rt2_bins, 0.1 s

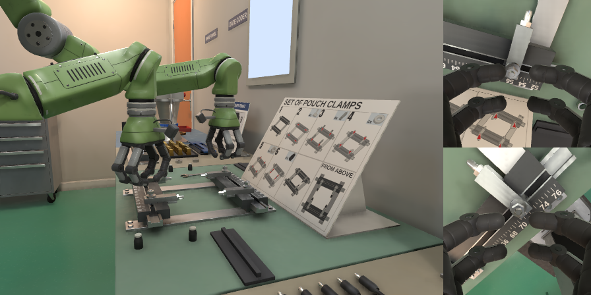R 375 -67 78, 0 0 -100, -72 -69 0, 21, tips 18 -18 130, 18 19 130, -18 19 130, -18 -19 130. L 614 81 88, 0 0 -100, -24 97 0, 21, tips 18 18 131, 18 -19 130, -18 -18 130, -18 19 130. Base. Camera 323 -712 273, 33 93 -18, 94 -34 1

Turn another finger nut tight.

0 128 128 128 128 128 128 211 128 128 128 128 128 128 128 128 128 128 128 128 129 130 127 128 128 156 214 128 128 128 128 128 128 128 128 128 128 128 128 128 128 128
